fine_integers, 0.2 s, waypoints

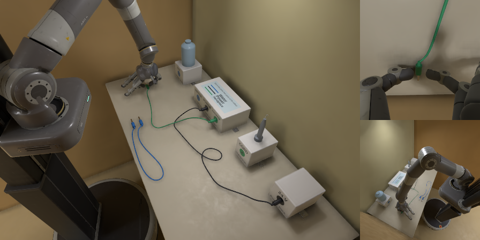R 339 497 18, -14 25 -96, -95 -32 5, 24, tips 0 -25 158, 30 125 157, 0 22 160, -30 125 157. Base. Camera 441 -551 816, 5 69 -72, 99 -11 -3
33908,49731,1821,-24209,17549,4007,2352,0,-2458,15777,3034,12452,15721,0,2224,16004,-3034,12479,15696,0,0,0

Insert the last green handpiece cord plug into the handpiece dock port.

33992,49642,701,-24155,17551,3998,2407,0,-2509,15770,3034,12398,15715,0,2273,16006,-3034,12511,15680,11,0,4
